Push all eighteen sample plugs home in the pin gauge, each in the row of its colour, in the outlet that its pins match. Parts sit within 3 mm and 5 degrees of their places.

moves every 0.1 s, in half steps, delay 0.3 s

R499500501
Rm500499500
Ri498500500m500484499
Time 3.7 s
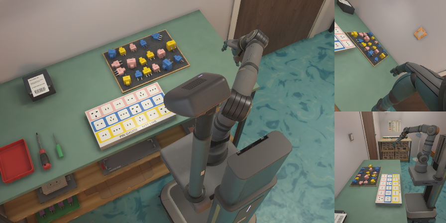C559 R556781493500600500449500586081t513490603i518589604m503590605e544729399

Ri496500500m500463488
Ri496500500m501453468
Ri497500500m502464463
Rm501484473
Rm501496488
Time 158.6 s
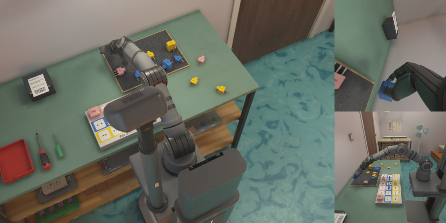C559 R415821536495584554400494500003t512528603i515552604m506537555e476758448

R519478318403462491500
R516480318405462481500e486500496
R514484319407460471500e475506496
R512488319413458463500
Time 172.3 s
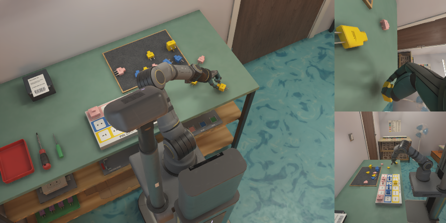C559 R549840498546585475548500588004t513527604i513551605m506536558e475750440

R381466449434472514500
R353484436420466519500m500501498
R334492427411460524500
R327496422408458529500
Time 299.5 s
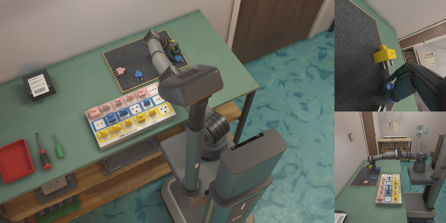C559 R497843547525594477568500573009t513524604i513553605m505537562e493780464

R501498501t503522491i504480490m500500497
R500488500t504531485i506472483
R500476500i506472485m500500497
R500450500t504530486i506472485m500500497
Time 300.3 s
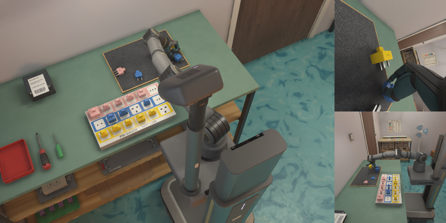C559 R497839547525594477568500573005t513527604i513551605m505537558e493779464

R479442457479468527500m500500498
R466464436470452541500
R459476422464440549500
R452484411459432556500m500501498
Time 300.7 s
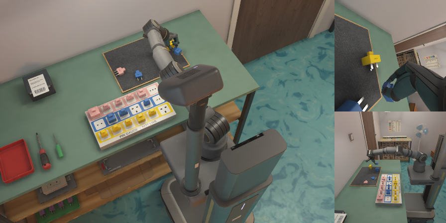C559 R496825544521594473561509579005t513527604i513551605m505537555e494767460

R451486407456428559500
R449488405455426560500
R448486407455426560500
R446486408455426560500
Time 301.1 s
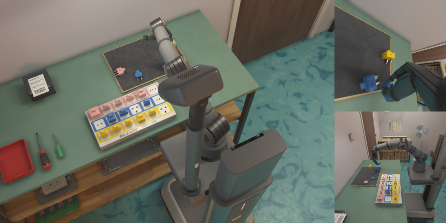C559 R489822532508592461531535588005t513527604i513550605m505538553e499753454

R446486408453428561500
R446486408453428561500
R446486408453428561500
R445486407453428561500
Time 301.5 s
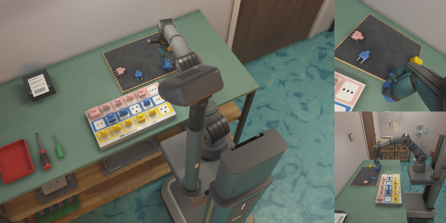C559 R480820516500580441480558579005t513527604i513550605m505538553e510745452

R445486407453428561500
R444488405452426563500
R442488407452426563500
R441492405452426560500
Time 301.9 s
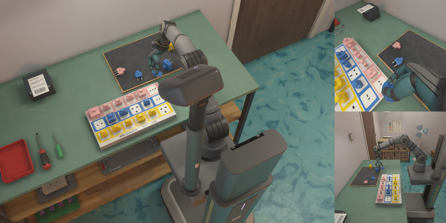C559 R471817501504564423434560546005t513527604i513550605m505538553e514747456

R441494405452428560500
R445494407455430557500
R449494411458436555500
R460494429467448544500
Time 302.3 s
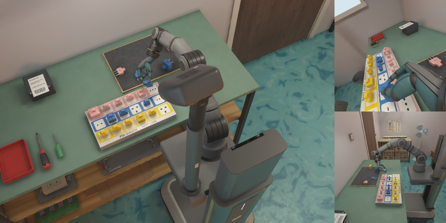C559 R462815485520546414408538499005t513527604i513550605m505538553e513754463

R470496449474462531500
R483498472
R494500487491490508500
hold
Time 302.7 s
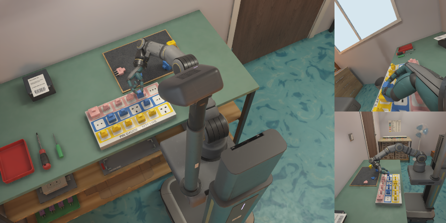C559 R454814471540535415409504459005t513527604i513550605m505538553e506767467

R503500500499500501500
hold
R501498501
Rm499496501
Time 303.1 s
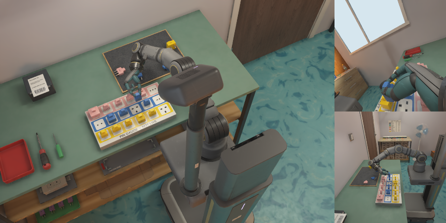C559 R453814469542534416411500455005t513527604i513550605m505538553e504770468

hold
hold
hold
hold
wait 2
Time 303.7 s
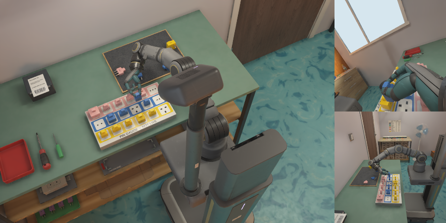C559 R453814469542534416411500455003t513527604i513550605m505534554e505769468

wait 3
B500496500
B500483500
B500466500
B500453499
B500449499
B500453499
B501466500
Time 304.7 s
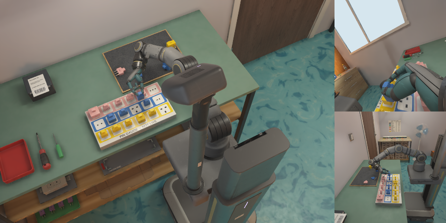C559 R458814472542534416411500455003t513527604i513550605m505534554e510769470

B500483500
hold
hold
hold
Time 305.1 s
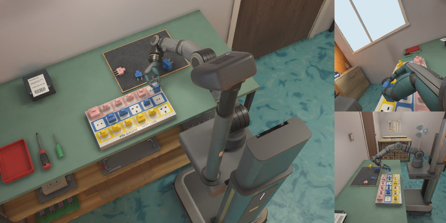C559 R476813480542534416410499456003t513527604i513550605m505534554e526769478

hold
R501512501504502499500
R500524500508502500500
R497540500514504501500
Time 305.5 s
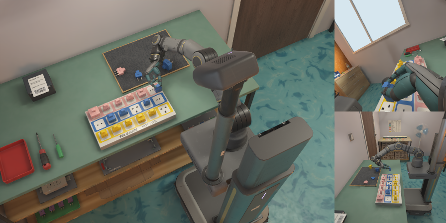C559 R476814480542534416410500456003t513527604i513550605m505534554e527769479

R497548500517504501500
R497552500516504499500
R500548500
R500540500506502500500
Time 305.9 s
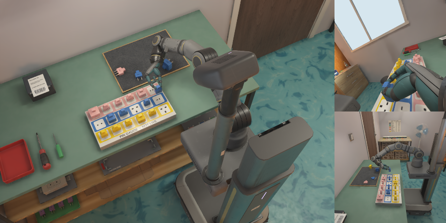C559 R476817480541537416410501457003t513527604i513550605m505534554e527769479

R501530501
hold
R501508501
hold
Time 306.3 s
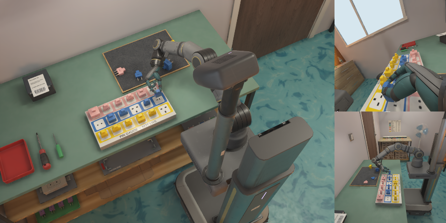C559 R476826480539542418409504458003t513527604i513550605m505534554e527771479

hold
hold
hold
R500502500493502498500
